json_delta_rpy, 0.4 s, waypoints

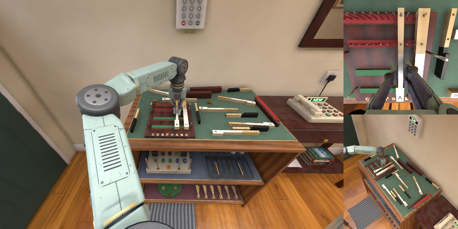R 752 -292 69, 0 -2 -100, -42 -91 1, 12. Base. Camera 234 -34 519, 71 -31 -64, -40 -92 0

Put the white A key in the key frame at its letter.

{"arm": {"position": {"x": 0.0, "y": -0.1, "z": -0.1}, "grip": 0.22}}
